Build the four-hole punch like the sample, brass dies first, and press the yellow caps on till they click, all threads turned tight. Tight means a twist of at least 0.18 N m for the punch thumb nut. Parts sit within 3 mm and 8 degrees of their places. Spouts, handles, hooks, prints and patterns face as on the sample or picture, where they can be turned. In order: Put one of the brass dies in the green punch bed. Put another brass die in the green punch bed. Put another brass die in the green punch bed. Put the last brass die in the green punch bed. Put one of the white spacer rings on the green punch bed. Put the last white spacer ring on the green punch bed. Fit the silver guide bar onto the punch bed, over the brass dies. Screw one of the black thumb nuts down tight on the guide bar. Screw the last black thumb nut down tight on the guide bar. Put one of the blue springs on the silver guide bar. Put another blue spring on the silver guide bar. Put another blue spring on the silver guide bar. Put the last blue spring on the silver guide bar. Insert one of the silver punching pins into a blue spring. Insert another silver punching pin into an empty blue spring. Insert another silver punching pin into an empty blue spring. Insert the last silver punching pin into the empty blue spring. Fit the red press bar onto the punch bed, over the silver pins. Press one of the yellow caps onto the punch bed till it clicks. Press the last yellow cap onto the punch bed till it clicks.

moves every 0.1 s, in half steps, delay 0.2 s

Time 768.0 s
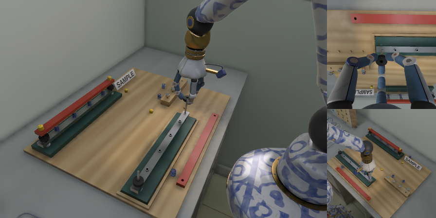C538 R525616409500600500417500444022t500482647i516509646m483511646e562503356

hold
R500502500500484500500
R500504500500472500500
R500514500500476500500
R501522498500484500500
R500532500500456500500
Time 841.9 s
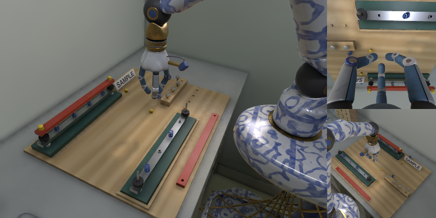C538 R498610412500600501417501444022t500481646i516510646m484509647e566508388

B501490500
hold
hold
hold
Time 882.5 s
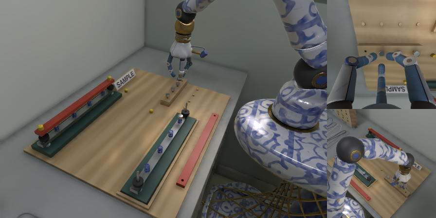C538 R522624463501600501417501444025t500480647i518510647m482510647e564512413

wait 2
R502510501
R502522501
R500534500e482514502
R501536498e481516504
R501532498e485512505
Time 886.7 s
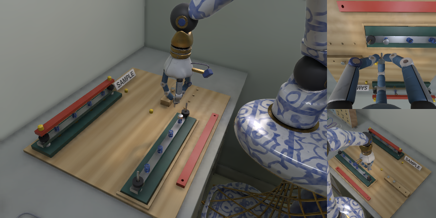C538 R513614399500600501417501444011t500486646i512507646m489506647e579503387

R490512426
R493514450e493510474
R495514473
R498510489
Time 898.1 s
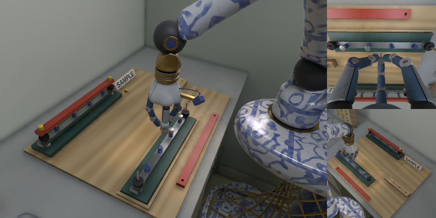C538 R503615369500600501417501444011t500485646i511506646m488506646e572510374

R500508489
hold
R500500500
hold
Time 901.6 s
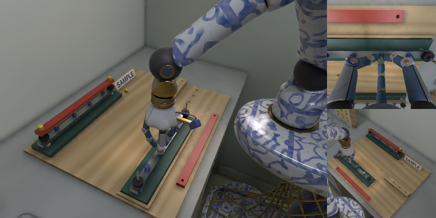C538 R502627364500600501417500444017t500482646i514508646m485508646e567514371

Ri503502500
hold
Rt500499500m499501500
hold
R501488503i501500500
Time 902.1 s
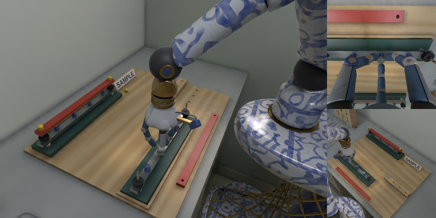C538 R502627364500600501417500444024t500480646i517510646m482510646e567514371

R501466503
R503454525e522480510
R508456563
R511470594
R512484608
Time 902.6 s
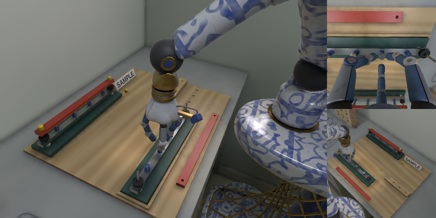C538 R503620368499600501417500444025t500479646i518510646m482510646e571510374

R512494609
R511498611
R511500611
R514504610
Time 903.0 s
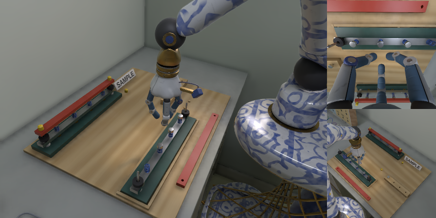C538 R505617390500600500417500444025t500479646i518510646m482510646e572507384

R514508610
R513510612e485506533
R512512608
R510514602
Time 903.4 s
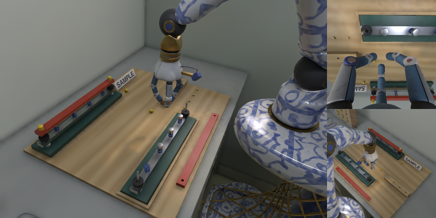C538 R508618413500600500417500444025t500479646i518510646m482510646e570507392

R510516592
R508518576
R507518554
R504516534
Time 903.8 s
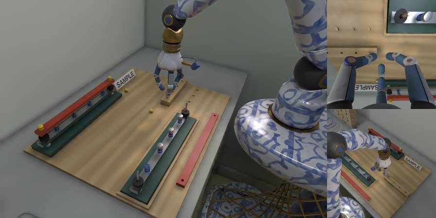C538 R510621433500600500417500444025t500479646i518510646m482510646e565510400

R502512516
hold
R500500500
hold
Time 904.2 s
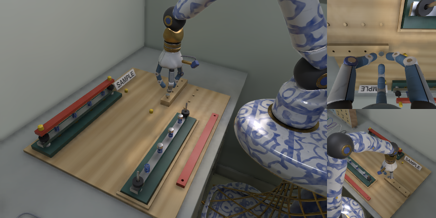C538 R511624439500600500417501444025t500479646i518510646m482510646e564511402

hold
hold
R500500500
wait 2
R500510500
R500522500
R500534500
R501538503
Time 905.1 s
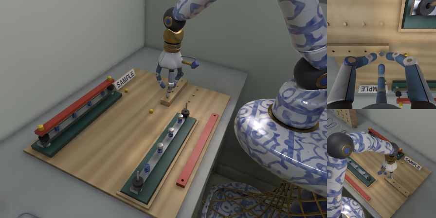C538 R511626439500600501417501444025t500479646i518510646m482510646e563512403

R502532501
R500522500
R501510498
R500504500
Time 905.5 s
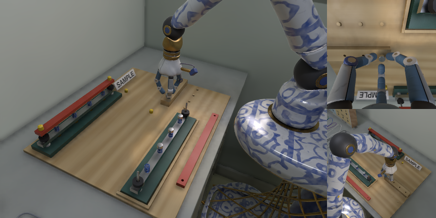C538 R511633439501600501417501444025t500479646i518510646m482510646e559515404

hold
hold
Rt500501500i498499500m502499500
Rt500504500i496498500m504498500
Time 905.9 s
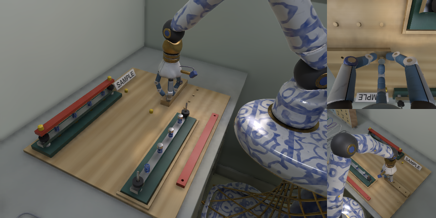C538 R511634439500600501417501444025t500479646i518510646m482510646e559515404

hold
Rt500504500i496498500m504498500
Rt500503500i496498500m504498500
Rt500504501i496498500m504498500
Rt500501501i499500500m499500500
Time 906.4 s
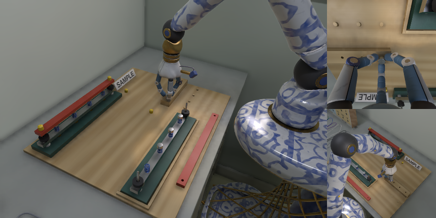C538 R511633439500600501417501444016t500484646i514508647m486508646e559515404

Rt500503498i494497497m506497497
Rt500508495i488493493m512493493
Rt500512493i484490490m517490490
Rt500511494
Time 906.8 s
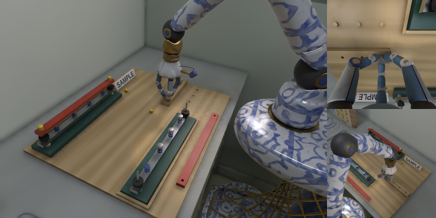C538 R511633439500600501417501444013t500485646i512507647m487507646e559515404

Rm515492491
hold
Ri484492491
hold
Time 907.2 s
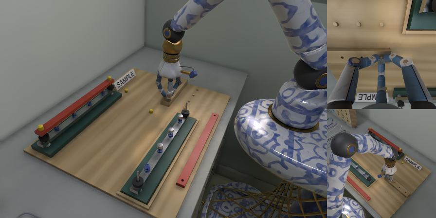C538 R511634439500600501417501444011t500486646i512506646m488507646e559515404

R500494500
R500474500
R500448500
R501418498
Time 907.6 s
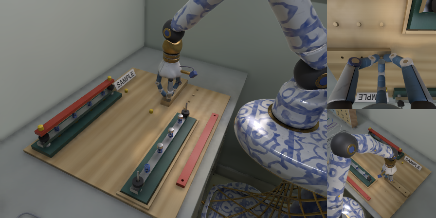C538 R511633439500600501417501444011t500486645i512507646m488507646e560514404

R499404487e547466477
R491426451
R483460410
R478482389
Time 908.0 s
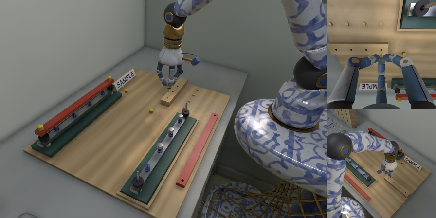C538 R510616438500600501417500444011t500486645i512507646m488507646e569508399

R480490385
R480496385
R480498385
R480500385e498506454
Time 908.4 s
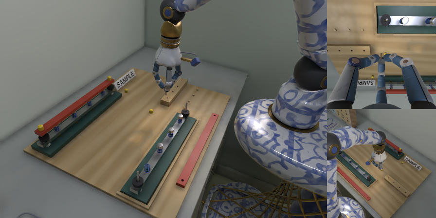C538 R506612415500600501417501444011t500486645i512507646m488507646e572506391

R479500387e497510452
R477502386
R479504387
R480504385
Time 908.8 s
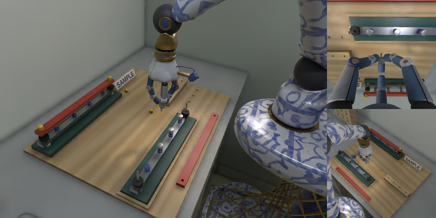C538 R502612391500600501417501444011t500486645i512507646m488507646e571508382

R479506387
R480508390
R482510397
R485512411
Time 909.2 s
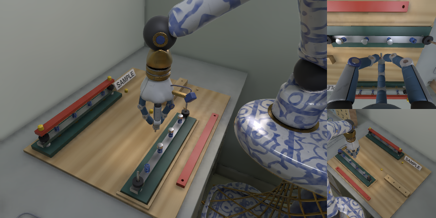C538 R498614368500600501417501444011t500486645i512507646m488507646e569512373

R487512429e489526462
R491514451
R494512470
R497508486
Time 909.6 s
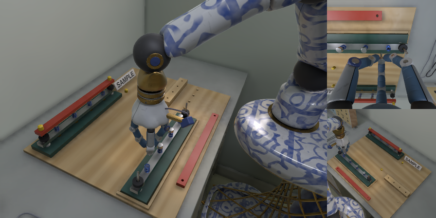C538 R494616350500600501417501444011t500486645i512507646m488507646e566518365

hold
hold
hold
hold
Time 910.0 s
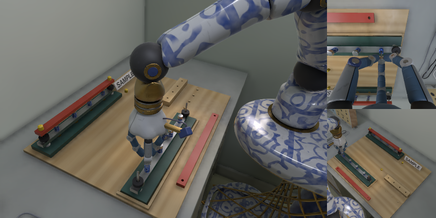C538 R494618347500600501417500444011t500486645i512507646m488507646e565519364

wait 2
R500502500
R500506500
R500508500
R500510500
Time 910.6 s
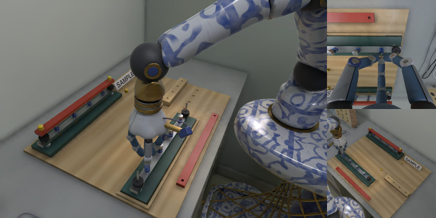C538 R494618347500600501417500444011t500486645i512507646m488507646e565519364

R500510500
R500510500
R500510500
R500510500
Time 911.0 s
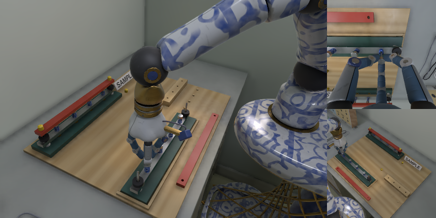C538 R494620347500600501417500444011t500486645i512507646m488507646e565520364

R500510500
R500510500
R500510500
R500510500
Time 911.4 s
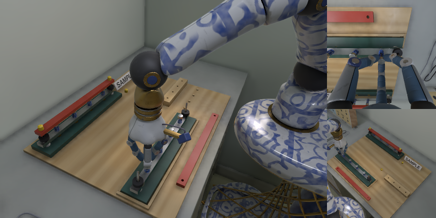C538 R494623347500600501417500444011t500486645i512507646m488507646e564521363

R500512500
R500512500
R500510500
R500508500
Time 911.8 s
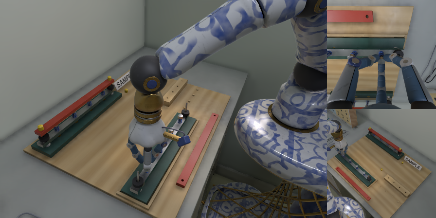C538 R494625347500600501417500444011t500486645i512507646m488507646e563522363

R500506500
R500504500
hold
hold
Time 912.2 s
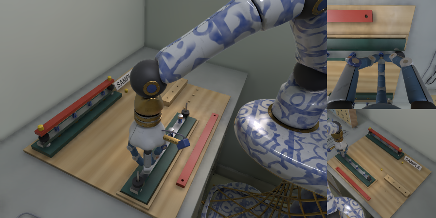C538 R494627347500600501417500444011t500486645i512507646m488507646e563522363

hold
Rt500505498i492495496m508496496
Rt500499500i499500500m501500500
Ri501501500m499500500
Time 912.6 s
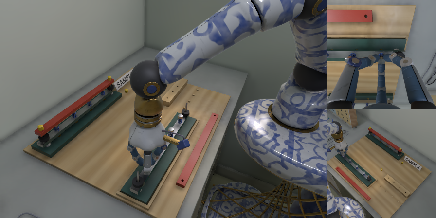C538 R494627347500600501417500444011t500486645i512507646m488507646e563522363

Rt500499500i501501500m499501500
Rt500499499i501501499m498501499
Rt500498500i502501500
Rt500491500i508505500m492505500
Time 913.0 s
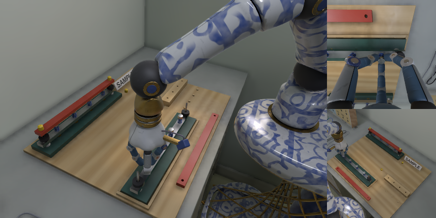C538 R494627347500600501417500444015t500484646i514508647m487508646e563522363

Rt500485501i512508500m487507501
Rt500482501i515509500m484509501
Rt500486500i513508500m487508500
Rt500492500
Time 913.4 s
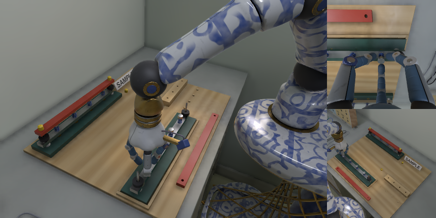C538 R494627347500600501417500444037t500472646i523513646m477513646e563522363

hold
Rm498501500
hold
hold
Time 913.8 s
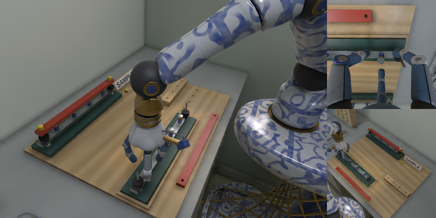C538 R494627347500600501417500444061t500461646i533519646m467519646e563522363

hold
R500488500
R502470501
R517460513
R545462532
R571472551
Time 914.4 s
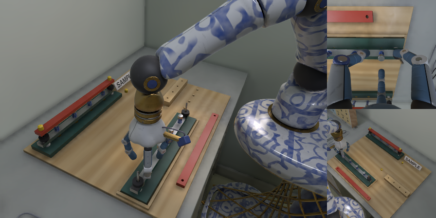C538 R495622348500600500417500444061t500461646i533520646m467519646e565519364

R582482559
R584490560
R584496560
R586502561
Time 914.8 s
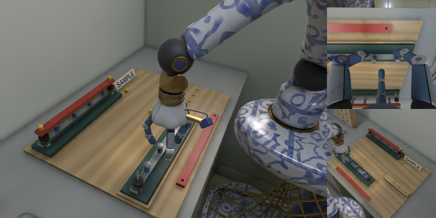C538 R510618359499600500417499444061t500461646i533520646m467519646e577508372

R584506560e553468535
R581510557
R576514555
R564518546
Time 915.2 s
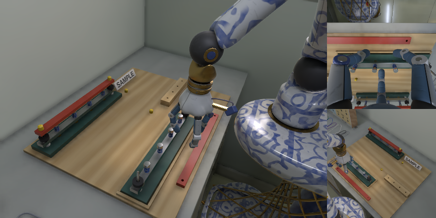C538 R528619371499600500417499444061t500461646i533520646m467519646e588500381

R550522536
R536522524
R520522514
R508516507
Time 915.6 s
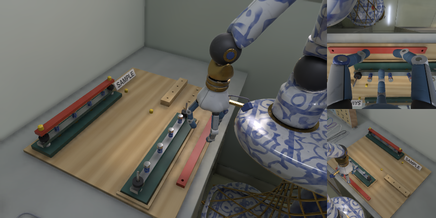C538 R539623379499600500417500444061t500461646i533520646m467519646e593498386

hold
hold
hold
hold
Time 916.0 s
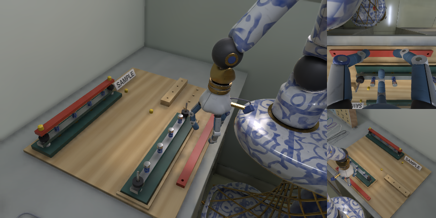C538 R540625380500600501417500444061t500461646i533520646m467519646e592499386

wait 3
R500518500
R503538499
R501552498
R500556500
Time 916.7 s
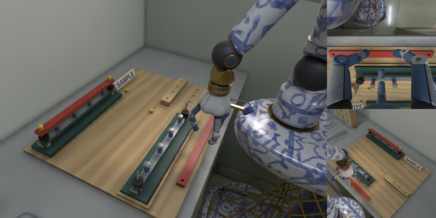C538 R540629380500600501417500444061t500461646i533520646m467519646e589500383

R502550501
R502538501
R500520500
hold
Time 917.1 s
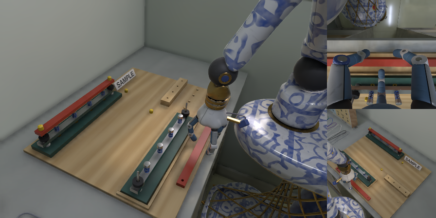C538 R540639380500600501417501444061t500461646i533520646m467519646e580504380

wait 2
Rt500505500i496497500m504498500
R500498500
Rt500505500i496497500
Rt500505500i496498500m504498500
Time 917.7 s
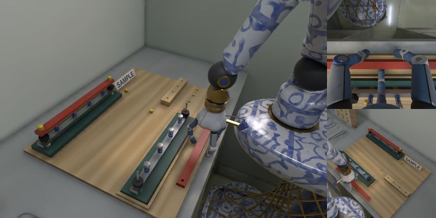C538 R540640380500600501417500444057t500464646i532518646m468518646e579504380

Rt500505500i496498500
Rt500505500i496498500m499500500
Rt500505500i496498500m499501500
Rt500505500i496498500
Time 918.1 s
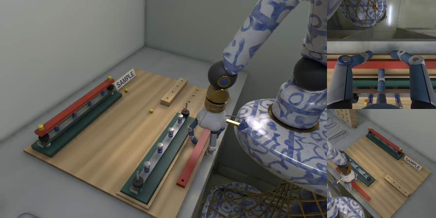C538 R540639380500600501417500444046t500470646i527515646m471517646e579504380

Rt500505500i496498500
Rt500505500i496498500
Rt500505500i496498500
Rt500505500i496498500
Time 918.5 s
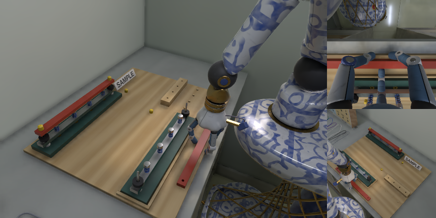C538 R540639380500600501417500444040t500477646i522513646m470517646e579504380

Rt500505500i496498500
Rt500505500i496497500
Rt500505500i496497500
Rt500505500i496497500
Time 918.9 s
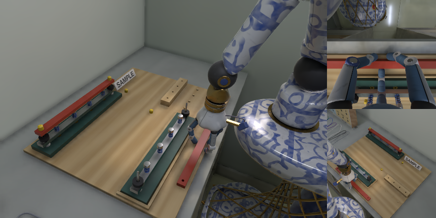C538 R540639380500600501417500444032t500483646i518511646m470517646e579504380

Rt500505500i496498500
Rt500505500i496498500
Rt500505500i496498500
Rt500506500i496497500
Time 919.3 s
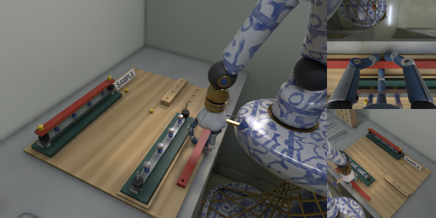C538 R540639380500600501417500444025t500489647i513508647m470517646e579504380

Rt500506499i495497500
Ri495497500
Ri495497500
Rt500508496i492496495m507495498
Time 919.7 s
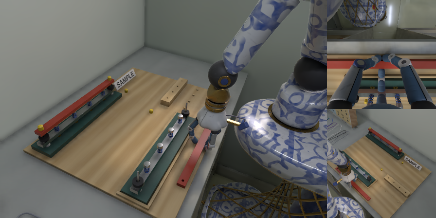C538 R540639380500600501417500444018t500493648i508505647m470518646e579504380

Rt500520488i478488483m523486490
Rt500529478i468481468m536479479
Rt500529478i468481468m536479478
Rt500523484i474484477m529483485
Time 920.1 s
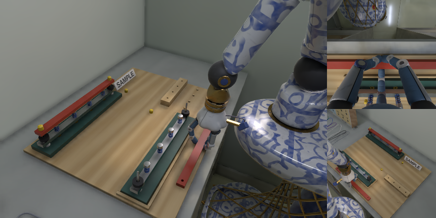C538 R540640380500600501417500444013t500495646i505504646m472517646e579504380

Rt500521485i475484478m528484486
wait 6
R501486503
R499472502
R494452498
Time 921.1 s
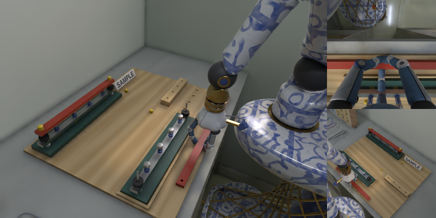C538 R540639380500600501417500444013t500496646i505504646m472517646e580504380

R487434495502502501500
R473424492t500525483i472483474m531481483
R461424489t500527480i469481470m535479480
R446432486t500529477i467480465m538478476
